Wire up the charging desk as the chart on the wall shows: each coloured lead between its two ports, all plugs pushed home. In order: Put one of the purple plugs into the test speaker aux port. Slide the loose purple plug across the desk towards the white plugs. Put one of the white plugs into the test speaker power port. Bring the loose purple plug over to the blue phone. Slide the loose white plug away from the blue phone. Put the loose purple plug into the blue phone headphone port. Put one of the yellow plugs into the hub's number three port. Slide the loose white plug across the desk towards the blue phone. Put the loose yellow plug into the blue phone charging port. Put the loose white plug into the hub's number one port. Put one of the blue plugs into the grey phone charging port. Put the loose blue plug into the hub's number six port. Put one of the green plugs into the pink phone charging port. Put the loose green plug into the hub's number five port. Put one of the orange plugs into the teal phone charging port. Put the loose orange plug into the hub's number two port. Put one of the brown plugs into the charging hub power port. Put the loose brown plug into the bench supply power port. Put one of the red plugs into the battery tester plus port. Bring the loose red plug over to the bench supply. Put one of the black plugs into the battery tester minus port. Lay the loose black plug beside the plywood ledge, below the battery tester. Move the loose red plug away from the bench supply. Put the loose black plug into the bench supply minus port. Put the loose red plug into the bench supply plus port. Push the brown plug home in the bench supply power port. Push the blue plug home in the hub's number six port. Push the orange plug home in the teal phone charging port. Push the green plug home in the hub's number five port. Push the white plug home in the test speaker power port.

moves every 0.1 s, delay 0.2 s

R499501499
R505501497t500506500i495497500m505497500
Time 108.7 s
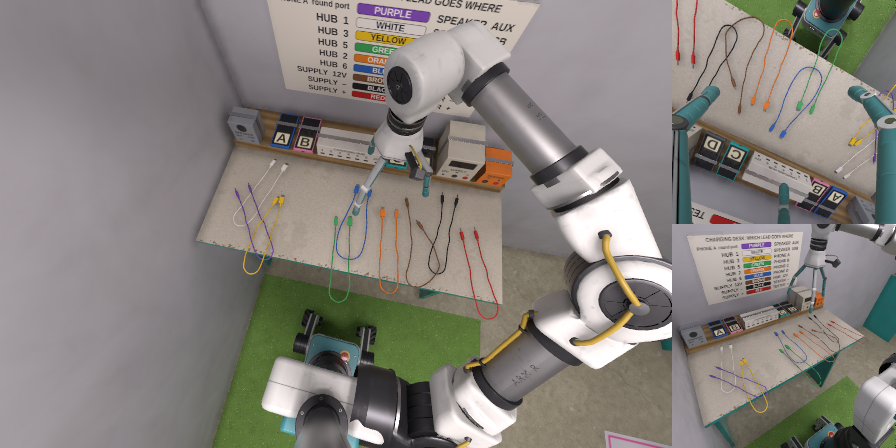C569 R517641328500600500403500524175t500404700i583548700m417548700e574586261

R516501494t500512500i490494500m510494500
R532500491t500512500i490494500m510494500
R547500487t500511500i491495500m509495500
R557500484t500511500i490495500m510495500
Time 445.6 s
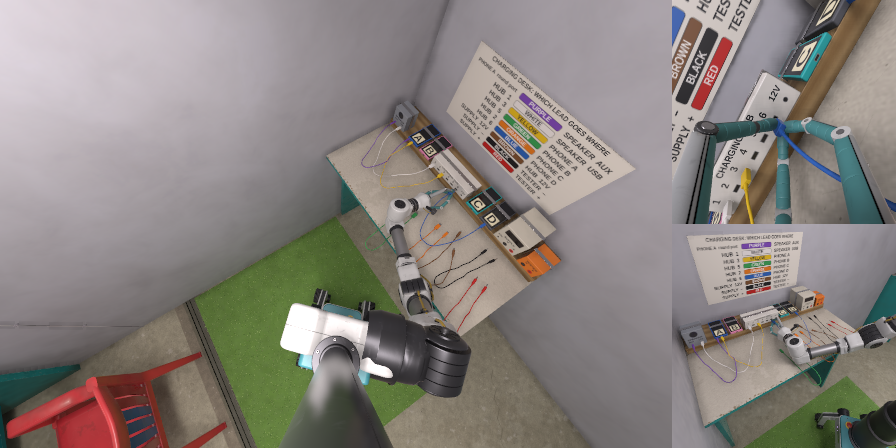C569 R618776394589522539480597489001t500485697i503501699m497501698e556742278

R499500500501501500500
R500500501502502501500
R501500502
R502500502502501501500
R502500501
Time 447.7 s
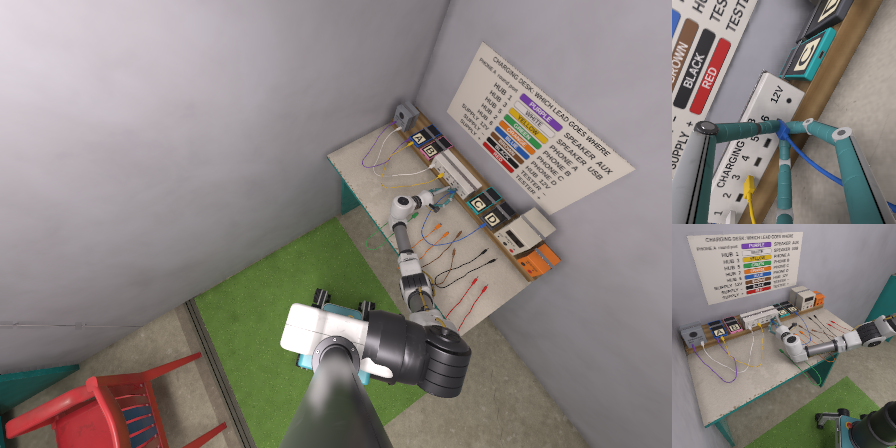C569 R623776397590522538479597492001t500489694i503503699m497503699e559740282

hold
R509500504
R510500504
R511499504
R512499504
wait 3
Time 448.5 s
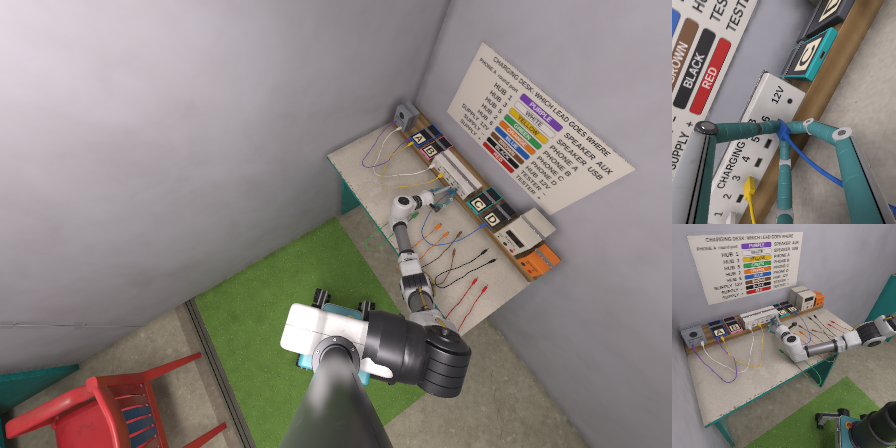C569 R624776397590523538479597492001t500490694i503504699m497504699e560740282

R511500504
R512500504
hold
R513500504
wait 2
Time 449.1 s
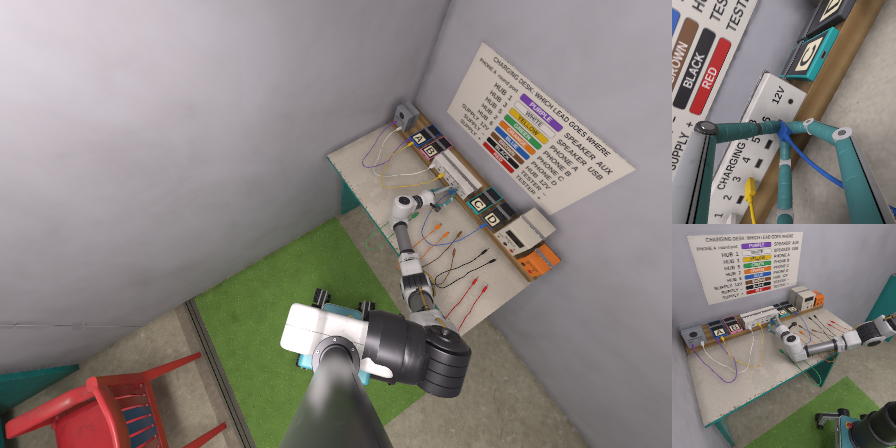C569 R624776397590523538479597492001t500490694i504504699m497504699e560740283

R510500503
hold
hold
R507500500t500517495i467480480m530480482
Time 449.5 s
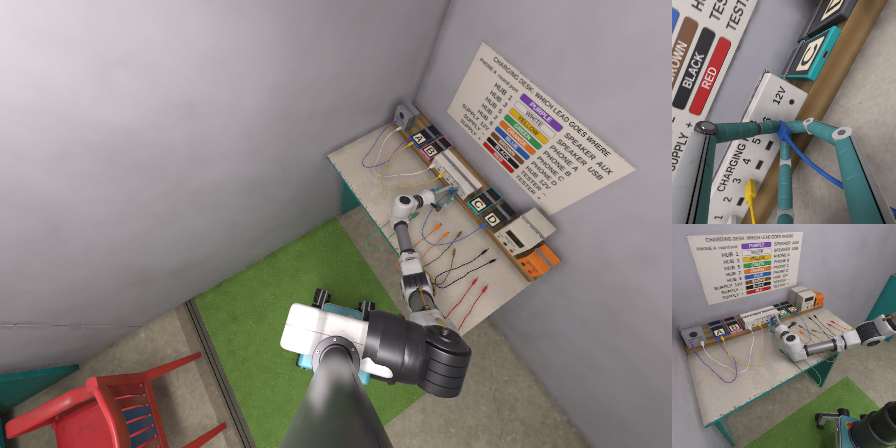C569 R624775397590523538479597492001t500489694i504503699m498504698e560740283

R504500498t500507500i485490491m513490492
R501500497t500496503i505502498m493502499
R497500495t500492504i513507500m486506501
R489500490500500500500t500491504
R480498485499499502500t500491504i510504502m490504502
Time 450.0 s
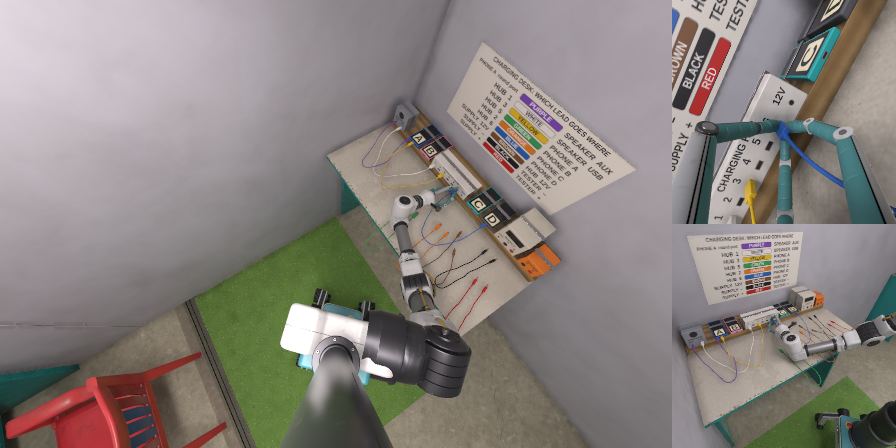C569 R623775396590523538479597492006t500487696i506505698m495505698e559740281

R475492483496495506500i503501501m497502501
R475483483494491511500t500501500m499500500
R482475486492488514500
R489470486492487514500t500503499i498499500m501499500
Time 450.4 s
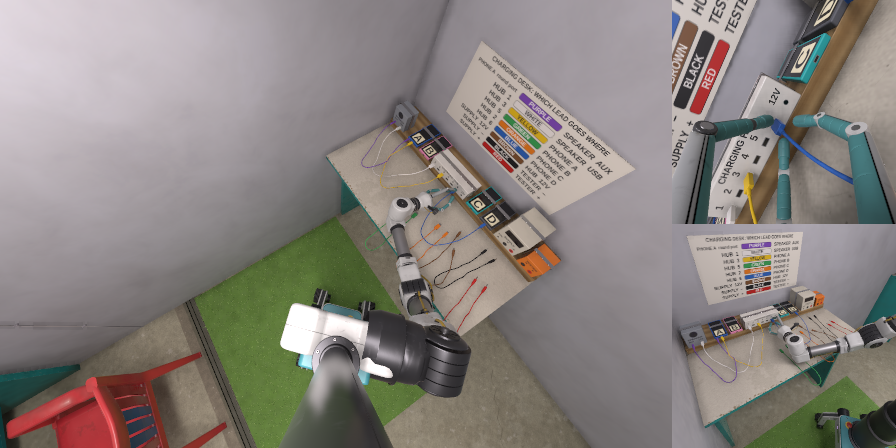C569 R616775392587527540475596489029t500478701i518510700m483510700e556745272

R498473475495491510500t500506498i493496498m506496498
R506480460497495505500t500502500i498499500m501499500
R512486446e508511451
R515487438e509510445
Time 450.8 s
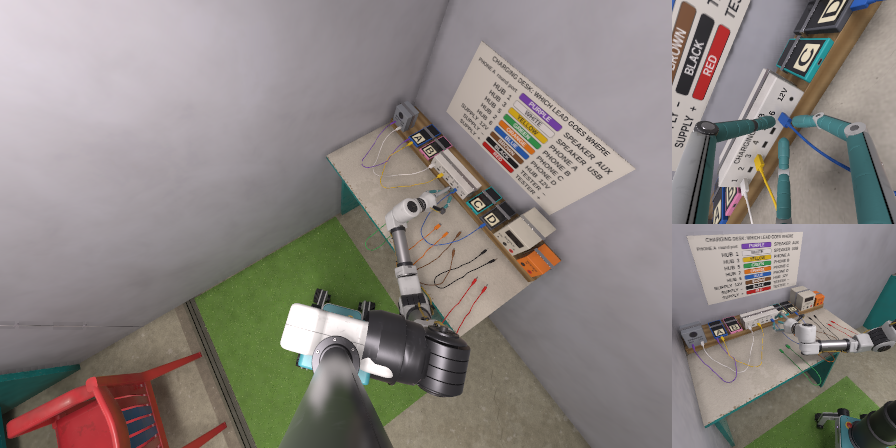C569 R613767387576543548463590477019t500483699i514508699m486508699e557749261

R516487435i501501500
R516488435
R516488436
R515488439
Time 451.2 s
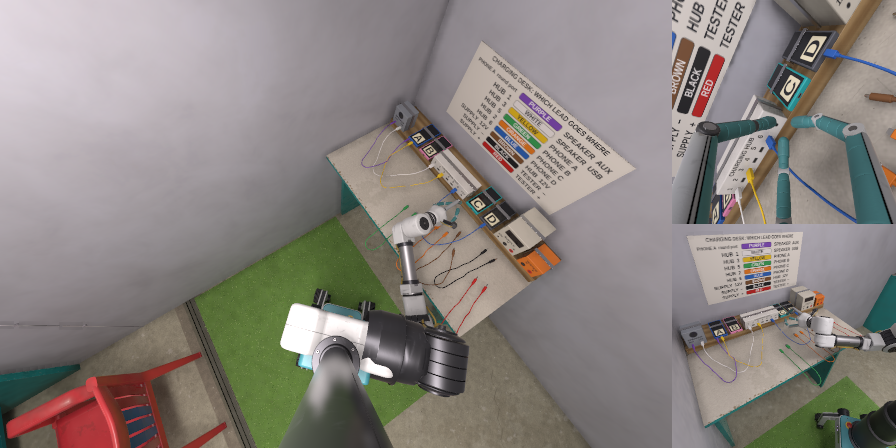C569 R618762367575544549463590476023t500482700i515509700m484508700e560751242

R512490449
R509492461
R505496477
hold
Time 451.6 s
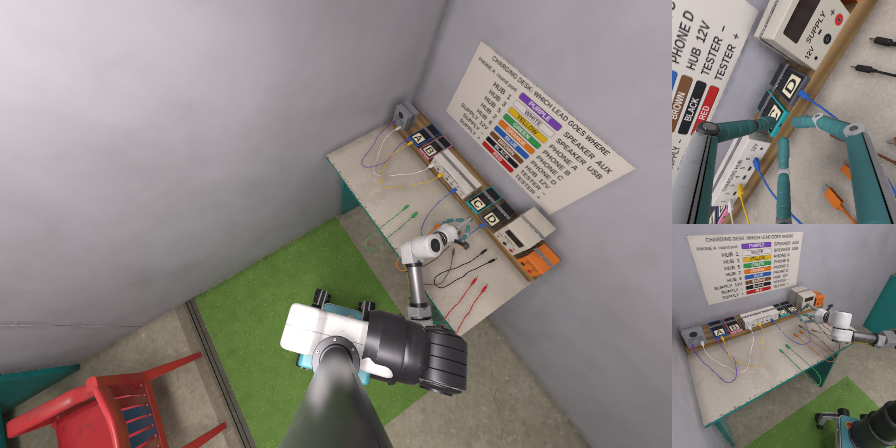C569 R623758348575544549463590476023t500482700i515509700m484508700e564750225

hold
R499500499
hold
hold
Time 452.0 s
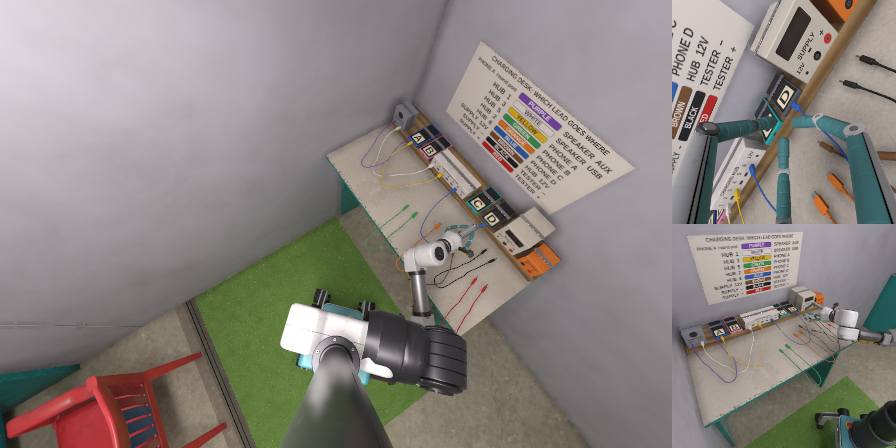C569 R624758344576544548463590477023t500482700i515509700m484508700e564749222

B502501500
B507507500
B514515500
B521523500
B528530500
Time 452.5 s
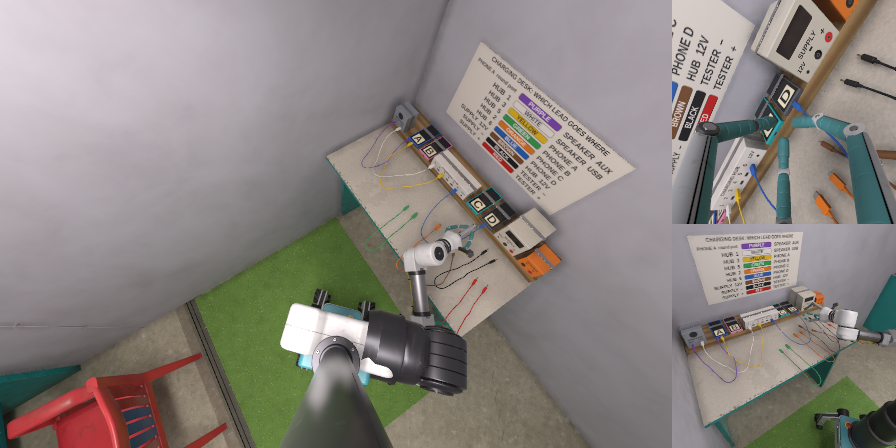C568 R622758345576544548463590477023t500482700i515509700m484508700e561750224

B535536500
B540541500
B544545499
B547548499
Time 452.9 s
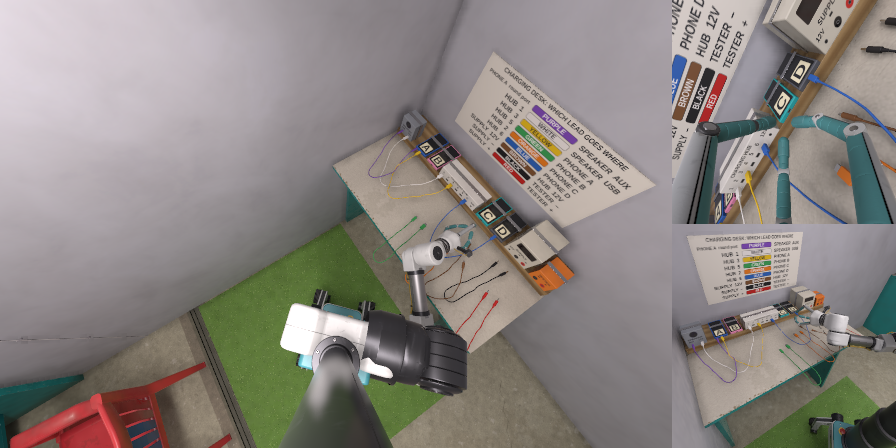C568 R622757345576544548463590477023t500482700i515509700m484508700e561750224

B548550500
B548550500
B548549500
B546547500
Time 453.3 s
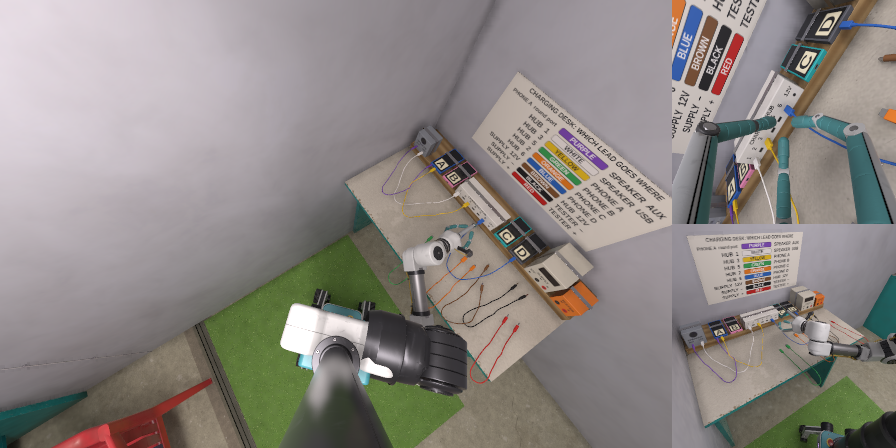C569 R623758344576544548463590477023t500482700i515509700m484508700e563750223

B542544500
B537540500
B532534500
B526527500
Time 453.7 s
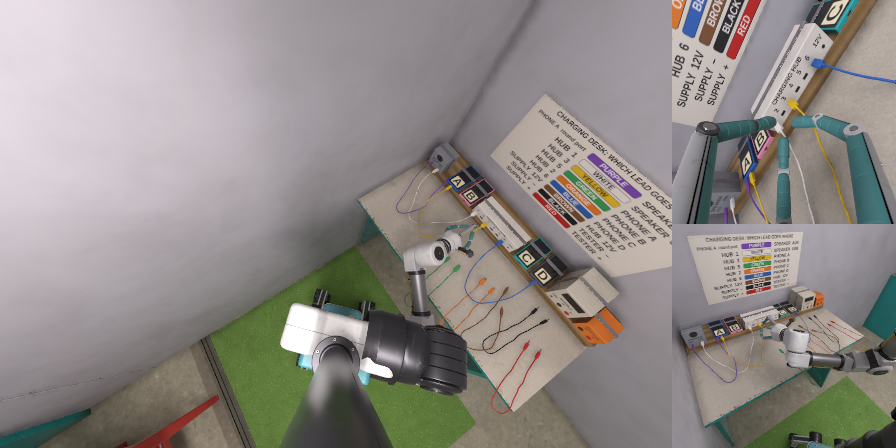C569 R625758344576544548463590476023t500482700i515509700m484508700e565750222

B519519500
B511511500
hold
hold
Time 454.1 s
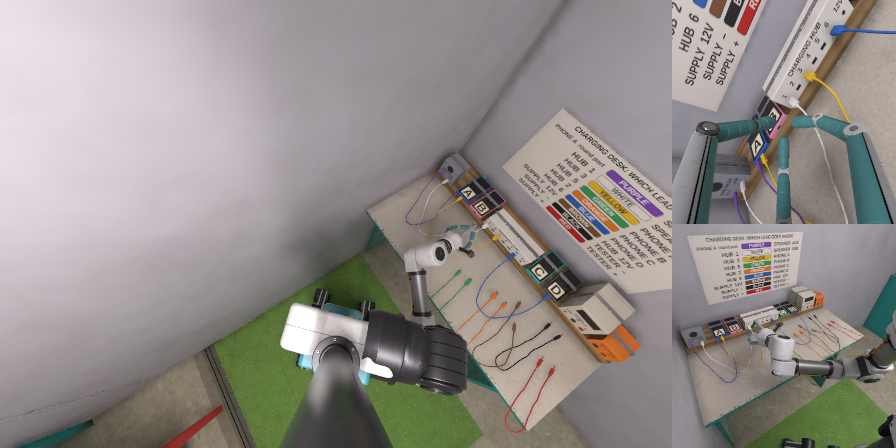C569 R626758343576544548463590476023t500482700i515509700m484508700e567749221

hold
hold
hold
hold
